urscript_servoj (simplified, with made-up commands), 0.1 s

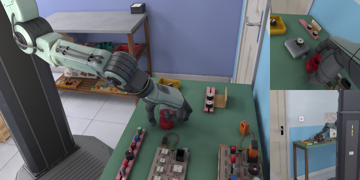R joints -9 4 84 30 -65 -48, 529 182 26, -7 6 -100, 63 78 0, 66, tips 20 14 148, 31 98 150, 8 99 149, -13 49 80. Torso joints 680. Base. Camera 897 -296 529, -61 58 -53, 73 67 -10
servoj([-0.1500, 0.0746, 1.4673, 0.5306, -1.1386, -0.8324])
rq_move(110)
set_thumb([0.020, 0.014, 0.148])
set_index([0.031, 0.098, 0.150])
set_middle([0.008, 0.099, 0.149])
set_ring([-0.013, 0.049, 0.080])
set_torso([0.680])
set_base([0.000, 0.000, 0.0000])

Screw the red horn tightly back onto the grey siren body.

servoj([-0.1505, 0.0742, 1.4595, 0.5327, -1.1291, -0.8372])
set_ring([-0.014, 0.049, 0.079])
set_base([0.000, 0.000, 0.0001])
